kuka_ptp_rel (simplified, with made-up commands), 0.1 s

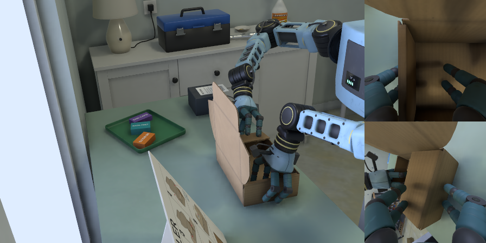R joints 62 78 -80 128 -76 33 -65, 414 -120 69, 26 75 -61, 24 -66 -71, 70, tips 19 -43 130, 19 43 130, -19 43 129, -19 -44 130. L joints 89 36 -104 119 -117 74 -4, 442 71 17, 34 -5 -94, -6 -100 3, 65, tips 19 41 125, 19 -40 124, -19 -40 125, -19 41 125. Torso joints 612. Base. Camera 841 806 661, -22 -86 -46, -96 27 -6

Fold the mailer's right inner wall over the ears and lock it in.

R: PTP_REL {A1 0.54, A2 -1.65, A3 -0.92, A4 1.42, A5 -12.23, A6 0.61, A7 9.87}
R: GRIP(42.8)
R: SET_thumb({thumb_x 0.0, thumb_y 7.0, thumb_z -7.0})
R: SET_index({index_x 0.0, index_y -1.0, index_z -1.0})
R: SET_middle({middle_x 0.0, middle_y 0.0, middle_z -1.0})
L: GRIP(65.0)
